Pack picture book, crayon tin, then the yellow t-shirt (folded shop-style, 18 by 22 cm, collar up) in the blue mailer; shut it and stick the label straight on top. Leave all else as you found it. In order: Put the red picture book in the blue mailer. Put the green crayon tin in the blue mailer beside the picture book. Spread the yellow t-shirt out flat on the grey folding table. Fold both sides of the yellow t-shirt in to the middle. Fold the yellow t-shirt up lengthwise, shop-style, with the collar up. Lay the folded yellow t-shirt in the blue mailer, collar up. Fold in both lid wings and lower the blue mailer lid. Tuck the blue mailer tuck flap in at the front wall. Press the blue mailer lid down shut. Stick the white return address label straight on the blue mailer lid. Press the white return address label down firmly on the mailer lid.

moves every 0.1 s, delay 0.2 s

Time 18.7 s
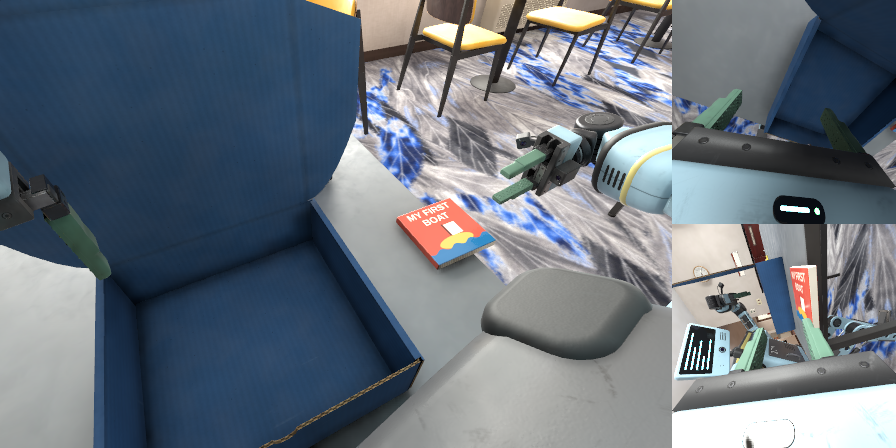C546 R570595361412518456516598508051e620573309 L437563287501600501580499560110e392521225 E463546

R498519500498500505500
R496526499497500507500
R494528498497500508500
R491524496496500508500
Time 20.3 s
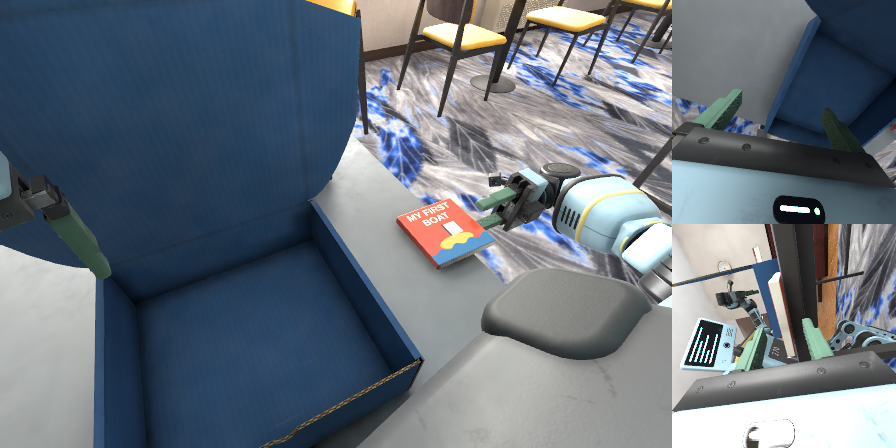C546 R562610357410500456500600500051e612589308 L437563287501600501580499560110e392521225 E463546

R485500492e505500495
R486500493
R489501495
R492501496500500500497
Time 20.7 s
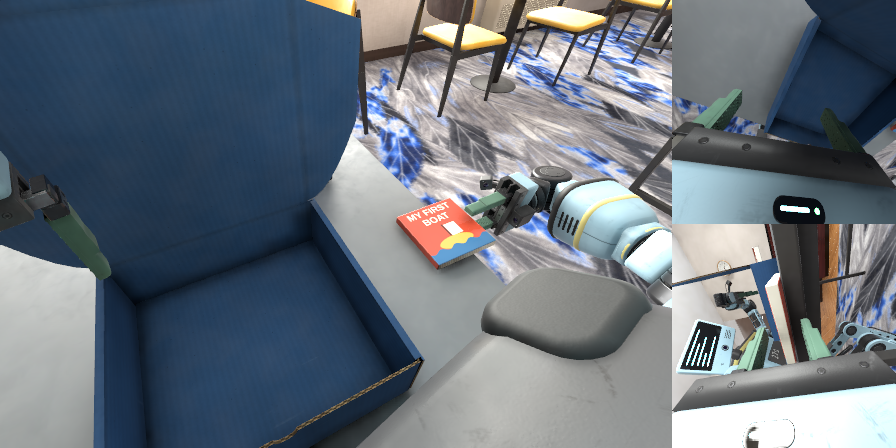C546 R556610354410500456500600500047e613590305 L437563287501600501580499560110e392521225 E463546

hold
hold
hold
R500500500500500500491
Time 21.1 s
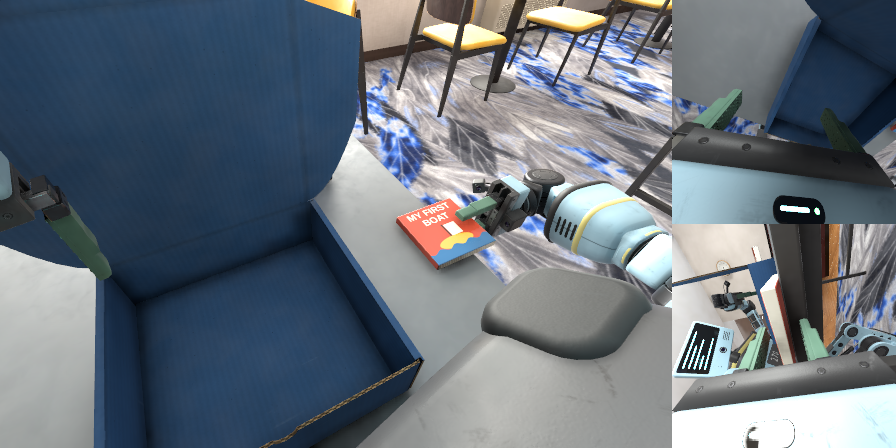C546 R552611353410500456500600500044e614590304 L437563287501600501580499560110e392521225 E463546

hold
R500500500500500500491
hold
R500500500500500500491
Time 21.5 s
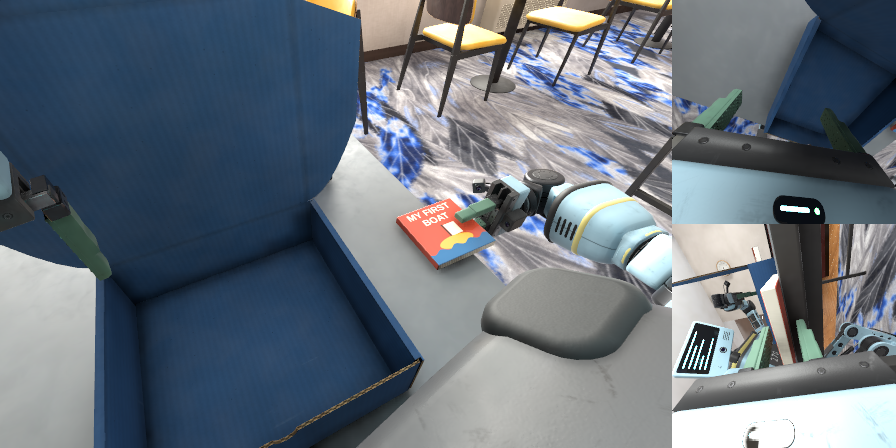C546 R552611353410500456500600500035e614590304 L437563287501600501580499560110e392521225 E463546

hold
R500500500500500500493
hold
R500500500500500500494
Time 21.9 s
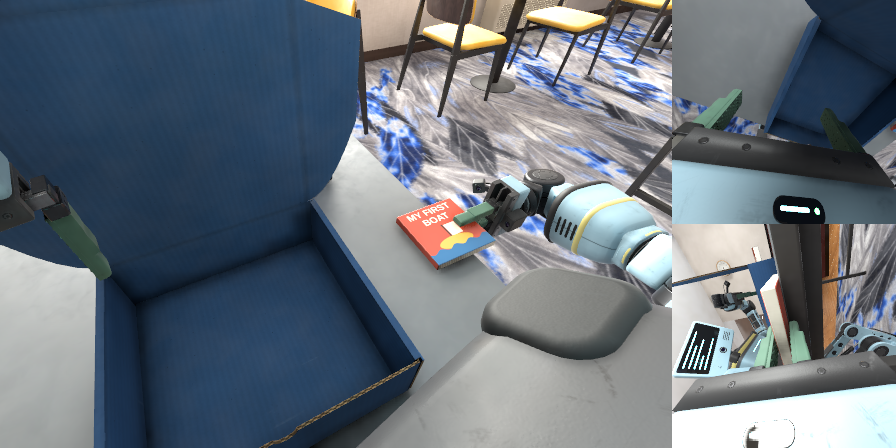C546 R552611353410500456500600500017e614590304 L437563287501600501580499560110e392521225 E463546

hold
R500500500500500500494
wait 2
R500495500
R500490499501500500500
R500487499
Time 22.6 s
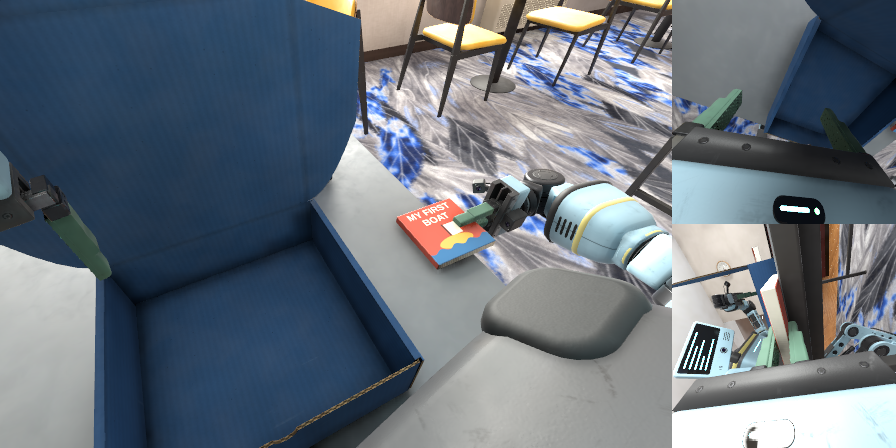C546 R552611352410500456500600500014e614590304 L437563287501600501580499560110e392521225 E463546

R501487498
R501487499500500500500
R501489499
R500493499
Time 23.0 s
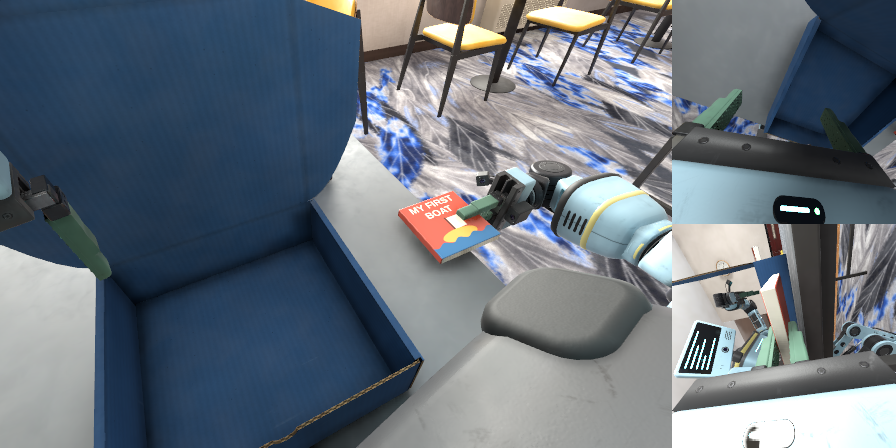C546 R552605352410501456500600501014e617588303 L437563287501600501580499560110e392521225 E463546

R500497500500500500500
hold
hold
R500492499501500499500 L495500496500499500500
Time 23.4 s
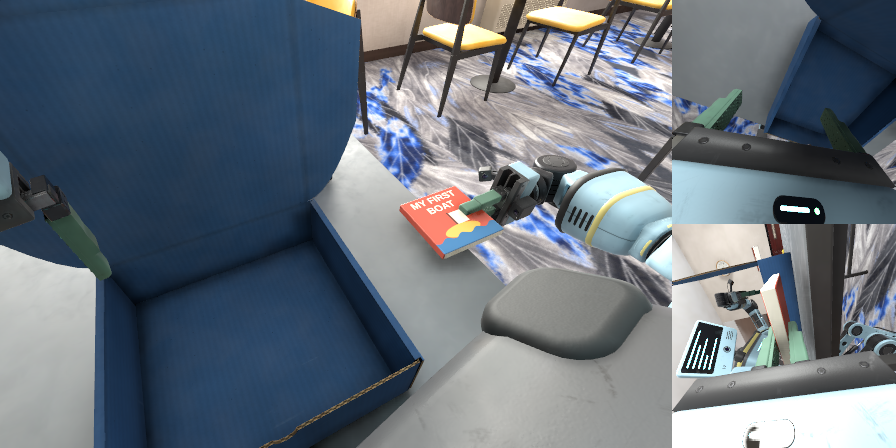C546 R552603352410501456501600501014e618586303 L437563287501600501580499560110e392521225 E463546

R500483497501500497500e508492496 L488500492500497500500
R500474494502499495500e508494494 L482500488500496500500
R499469493503500494500e509494492 L478501485500495500500
R496466491504500493500 L475501483500494500500
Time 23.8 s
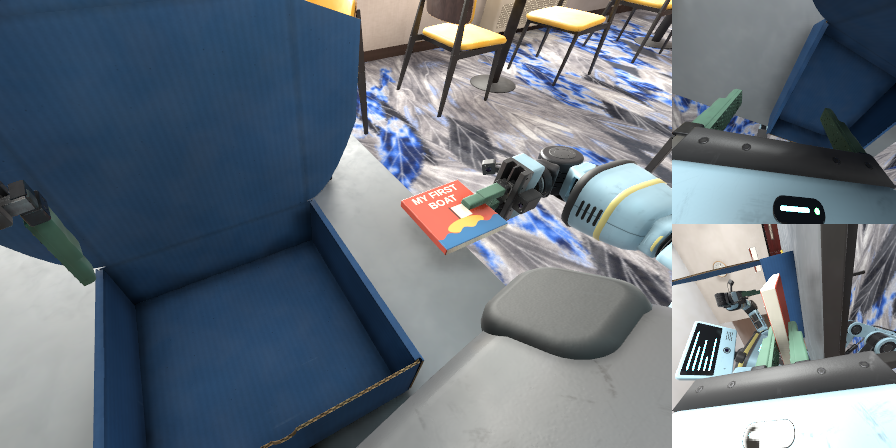C546 R552599351410504456503600502014e620584302 L435563286501600501579499561110e390522223 E463546

R492465487504500492500 L473501482500493500500
R485466484505500491500 L473501481500493500500
R479468481505500490500 L474501481499493500500
R475472480505500490500 L475501481499493500500
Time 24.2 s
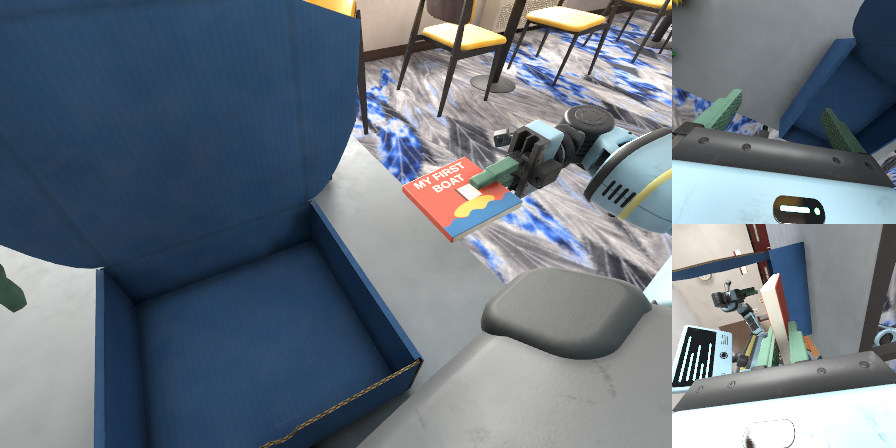C546 R549583347412518457516598508014e624580299 L422564278501600501572499569110e385524213 E463546

R473476481505500491500 L475502481500493500500e492503474
R471479481505500490500 L475502480500493500500e493502473
R470481482505500489500 L476502480500493500500
R469483483505500489500 L477502481500494500500
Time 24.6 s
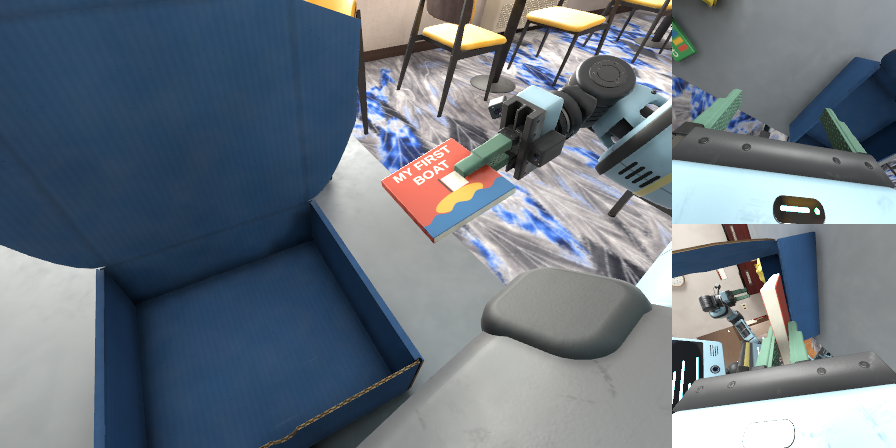C546 R538572338416535459531594516014e627574299 L411565270501600501564499577110e380526201 E463546

R467485482505500489500 L477503481499493501500
R465486481506500489500 L477503480499493501500
R465488482506500489500 L477503480500493500500
R465490482505500489500 L478503481500493500500
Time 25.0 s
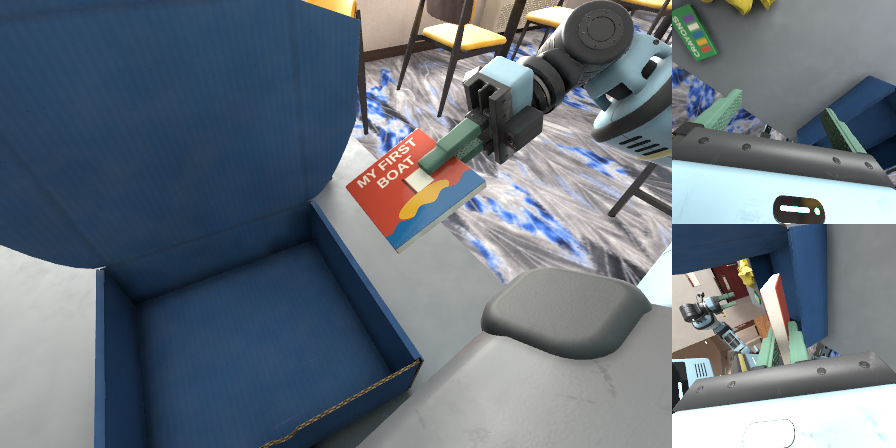C546 R524565330424552462547585523014e625562307 L401566261500600500556500583110e378528190 E463546

R464493482505501489500 L479504481500493500500e500502477
R463496482505500490500e473447519 L479504481500494500500e500503477
R463499482505500491500 L479503480500494500497
R460502483504500493500 L480505481500493500500
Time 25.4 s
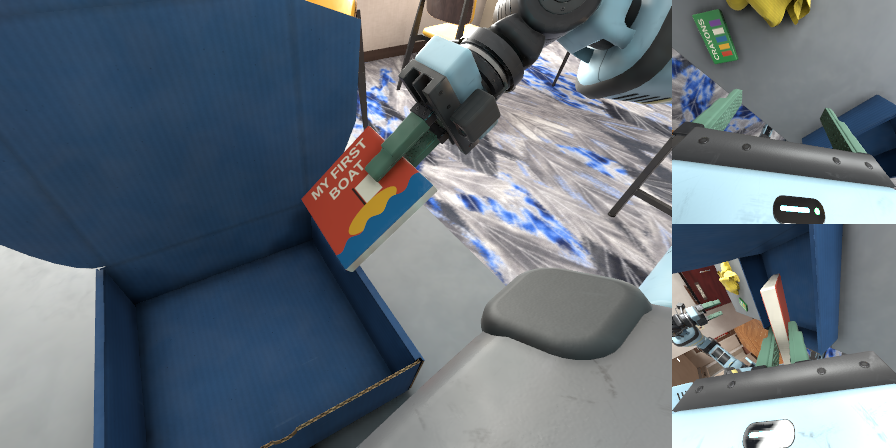C546 R508561322434567467561574530014e619538316 L391567253500600500547500588110e377530180 E463546

R457503483504500494500 L480507481499492500495
R455505484503500494500 L481509480499492500500
R456506486503501494500 L481511479500492500497
R459507488503501494500 L482514479500492501500
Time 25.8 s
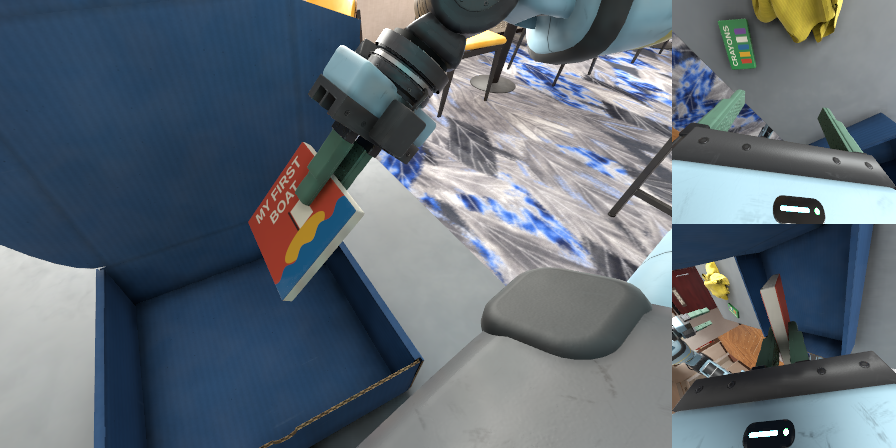C546 R490562314442576471568564535014e601516323 L382570244500600500537500593103e377534170 E463546

R463508490504500494500e448478504 L483515479500492501497
R470511493503500495500e458492506 L484517480500492500500
R477515495502500496500e466502508 L484518480500492500497
R481524497502500497500e472511511 L485519479500493500500
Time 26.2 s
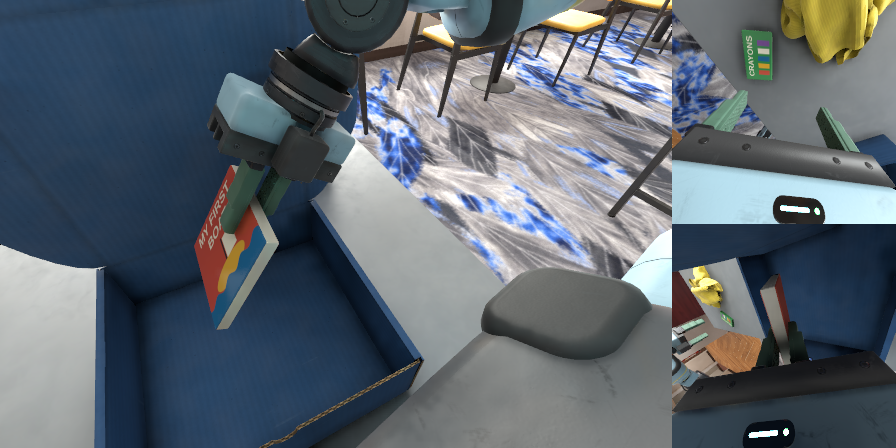C546 R473566309450583475574556538014e578502325 L374576235500600500526500597097e378538161 E463546

R484532499e475520514 L486519479500493500497
R487538500501500499500e479524515 L487518480500493500500
R491537501e482527514 L489515483500494500500
R495530501500501499500e489526512 L492512487500495500500
